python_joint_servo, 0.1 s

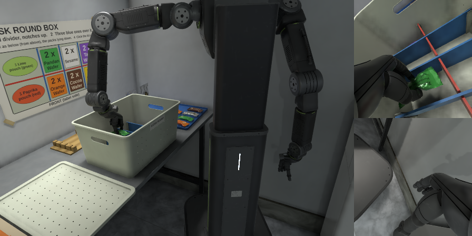R joints -42 6 5 50 -23 18 26, -40 -269 573, -21 0 -98, 98 0 -21, 81, tips 13 -10 103, 18 89 104, 3 90 105, -11 90 102, -24 88 86. L joints 1 89 -110 84 65 49 6, 20 518 813, -17 -6 -98, -93 35 14, 7, tips 12 -26 104, 13 -55 106, 5 -36 61, -8 -34 54, -18 -33 49. Torso joints 841. Base. Camera -981 261 1317, 91 -1 -41, -3 -100 -3
right.servo_j([-0.734, 0.102, 0.087, 0.879, -0.404, 0.313, 0.449])
right.gripper.move(0.081)
right.move_thumb(0.013, -0.010, 0.103)
right.move_index(0.018, 0.089, 0.104)
right.move_middle(0.003, 0.090, 0.105)
right.move_ring(-0.011, 0.090, 0.102)
right.move_little(-0.024, 0.088, 0.086)
left.servo_j([0.013, 1.562, -1.925, 1.469, 1.141, 0.863, 0.112])
left.gripper.move(0.007)
left.move_thumb(0.012, -0.026, 0.104)
left.move_index(0.013, -0.055, 0.106)
left.move_middle(0.005, -0.036, 0.061)
left.move_ring(-0.008, -0.034, 0.054)
left.move_little(-0.018, -0.033, 0.049)
torso.move(0.841)
base.move(0.000, 0.000, 0.000)

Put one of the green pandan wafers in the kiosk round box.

right.servo_j([-0.733, 0.102, 0.087, 0.878, -0.404, 0.314, 0.449])
left.servo_j([-0.001, 1.438, -1.924, 1.345, 1.190, 0.866, 0.108])
left.gripper.move(0.005)
left.move_thumb(0.012, -0.027, 0.104)
left.move_index(0.013, -0.053, 0.105)
